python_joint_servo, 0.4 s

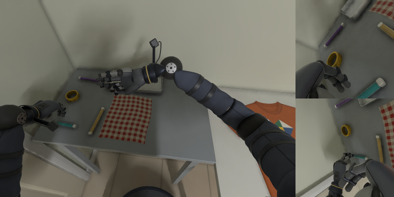R joints 49 21 -53 100 -82 50 -70, 466 131 255, -32 90 30, 34 40 -85, 32, tips 15 23 124, 24 70 125, 6 70 125, -10 40 66, -22 39 60. L joints -3 26 15 125 27 -86 -14, 445 364 48, 4 20 -98, -98 22 0, 34, tips 15 -22 124, 24 -72 125, 6 -71 125, -10 -40 66, -22 -39 60. Torso joints 698. Base. Camera 125 -3 582, 62 -2 -79, -4 -100 0
right.servo_j([0.849, 0.375, -0.929, 1.742, -1.424, 0.872, -1.228])
right.gripper.move(0.032)
right.move_thumb(0.015, 0.023, 0.124)
right.move_index(0.024, 0.070, 0.125)
right.move_middle(0.006, 0.070, 0.125)
right.move_ring(-0.010, 0.040, 0.066)
right.move_little(-0.022, 0.039, 0.060)
left.servo_j([-0.060, 0.445, 0.259, 2.187, 0.476, -1.501, -0.241])
left.gripper.move(0.034)
left.move_thumb(0.015, -0.022, 0.124)
left.move_index(0.024, -0.072, 0.125)
left.move_middle(0.006, -0.071, 0.125)
left.move_ring(-0.010, -0.040, 0.066)
left.move_little(-0.022, -0.039, 0.060)
torso.move(0.698)
base.move(0.000, 0.000, 0.000)

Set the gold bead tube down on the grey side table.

right.servo_j([0.844, 0.274, -1.035, 1.626, -0.949, 0.592, -0.704])
right.move_thumb(0.015, 0.024, 0.124)
right.move_index(0.024, 0.071, 0.125)
right.move_little(-0.021, 0.039, 0.060)
left.move_thumb(0.015, -0.022, 0.125)
left.move_middle(0.006, -0.070, 0.125)
left.move_ring(-0.009, -0.040, 0.066)
left.move_little(-0.021, -0.039, 0.060)
